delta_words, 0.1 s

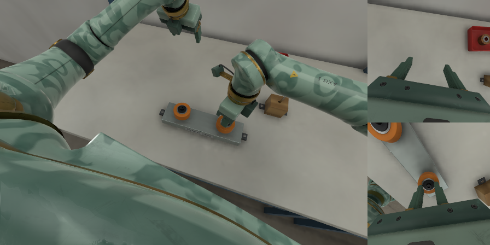R 137 424 237, 0 100 0, 64 0 77, 28. L 8 326 505, 20 88 44, 90 1 -44, 79. Base. Camera 1349, 0 88 47, 100 0 0

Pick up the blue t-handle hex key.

R right 2 up 17 away 2 tipaway 0 L right 0 B500500500
